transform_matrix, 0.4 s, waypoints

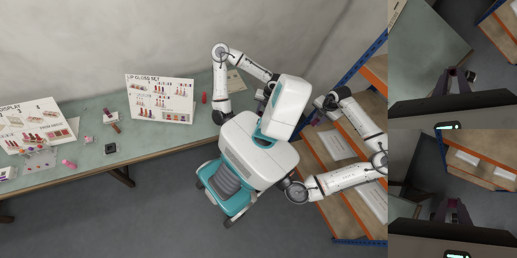R 462 -71 965, 20 -3 -98, -11 -99 0, 25. L 307 173 908, 0 0 -100, 51 -86 0, 25. Base. Camera -366 -137 1836, 26 43 -86, 81 -58 -4
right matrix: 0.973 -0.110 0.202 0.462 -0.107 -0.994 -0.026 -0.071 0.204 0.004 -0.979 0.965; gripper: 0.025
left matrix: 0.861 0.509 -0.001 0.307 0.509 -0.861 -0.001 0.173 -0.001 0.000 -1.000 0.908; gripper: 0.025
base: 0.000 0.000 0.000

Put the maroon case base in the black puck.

right matrix: 0.973 -0.110 0.204 0.461 -0.107 -0.994 -0.025 -0.072 0.206 0.003 -0.979 0.966; gripper: 0.000
left matrix: 0.861 0.509 0.001 0.306 0.509 -0.861 0.000 0.171 0.001 0.000 -1.000 0.909; gripper: 0.000
base: -0.065 0.003 -0.094
